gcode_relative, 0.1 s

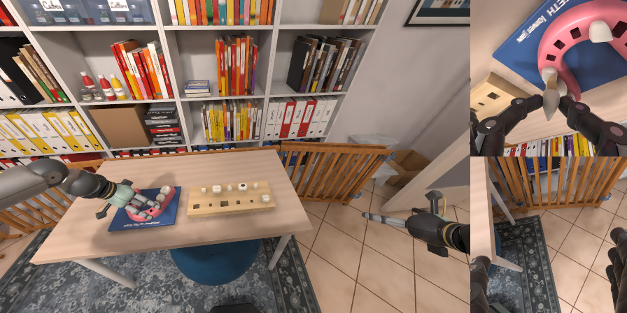R 356 -529 962, 67 -14 -73, -15 -99 5, 126, tips 0 -75 145, 23 74 147, 0 74 147, -23 74 147. L 540 345 872, 32 -31 -90, 68 73 -1, 14, tips 0 19 145, 23 -87 141, 0 -13 147, -23 -88 141. Base. Camera 137 -6 1444, 75 -5 -66, -7 -100 0

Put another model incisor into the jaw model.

T2 G91 G1 X-0.2 Y-0.1 Z-1.0 A0.0 B0.0 C0.0 S0.4
